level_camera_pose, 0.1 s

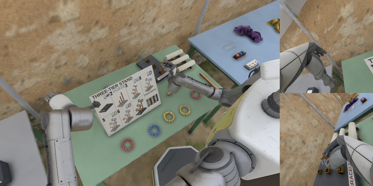R 211 924 890, -66 14 74, 75 8 66, 11, tips 16 35 134, 25 62 136, 7 62 135, -11 61 131. L -301 662 363, -29 93 24, 71 37 -60, 104, tips 9 10 133, 25 -112 135, 6 -113 135, -11 -113 131. Base. Camera 1038, 3 83 56, 100 -4 0
R553731472434514574575508566011t500500500i500500500m500500500r500500500 L425665341471593524571537440104t500500500i500500500m500500500r500500500 B500500500

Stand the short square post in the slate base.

R553731473434513574575507566000t497523491i497486495m500495498r500496498
